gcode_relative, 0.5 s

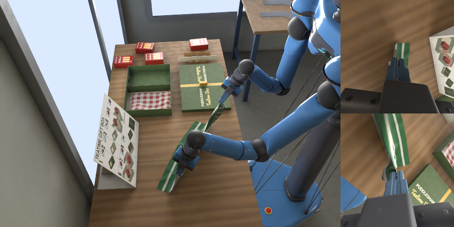R 424 -102 237, 47 13 -87, 80 -49 36, 2. L 646 314 237, 29 5 -95, 85 -47 24, 3. Base. Camera 633 1012 1397, 4 -66 -75, -100 -1 -4

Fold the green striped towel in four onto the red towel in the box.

T1 G91 G1 X-66.5 Y35.9 Z-56.7 A0.2 B9.9 C0.9 S0.0
T2 G91 G1 X-67.6 Y36.0 Z-56.5 A0.2 B4.7 C0.4 S0.0
